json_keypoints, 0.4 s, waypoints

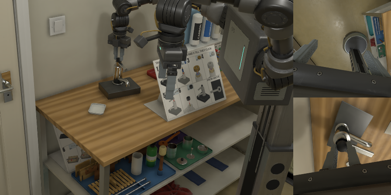R 534 -554 1009, 0 0 -100, -84 54 0, 22. L 481 411 1371, 0 0 -100, 0 -100 0, 110. Base. Camera 693 1381 1890, -14 -86 -50, -99 12 8
{"right": {"points": [534.3, -553.2, 1128.8, 551.6, -564.9, 1008.8, 516.0, -542.2, 1008.9]}, "left": {"points": [480.9, 411.0, 1491.2, 481.0, 346.0, 1371.2, 480.9, 476.0, 1371.2]}, "base": [0.0, 0.0, 0.000]}

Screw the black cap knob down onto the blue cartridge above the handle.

{"right": {"points": [533.2, -553.6, 1126.6, 533.6, -563.8, 1006.6, 531.8, -543.4, 1006.6]}, "left": {"points": [481.2, 411.2, 1491.4, 481.2, 346.0, 1371.5, 481.2, 476.0, 1371.4]}, "base": [0.1, 0.0, 0.000]}
